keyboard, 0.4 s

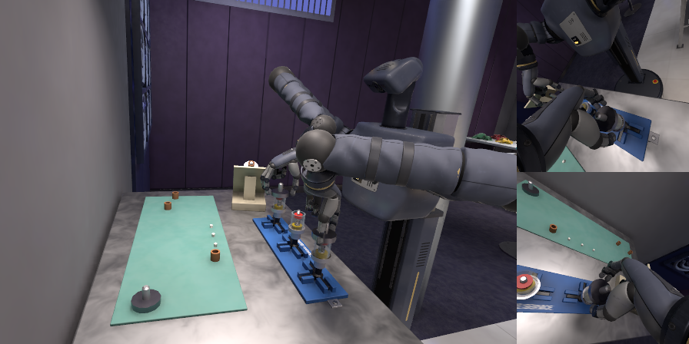R 89 294 854, 0 100 0, -100 0 5, 57, tips 15 11 124, 24 82 125, 6 83 125, -10 40 62, -22 40 56. L 168 294 599, 0 100 0, -44 0 -90, 57, tips 15 -11 124, 24 -83 126, 6 -82 125, -10 -40 62, -22 -40 55. Base. Camera 1281, 2 27 96, 100 -8 0

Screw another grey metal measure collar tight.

R> d1 q46 ring 0 0 3 little 1 -1 2 L> q48 ring 0 1 1 little 1 1 1
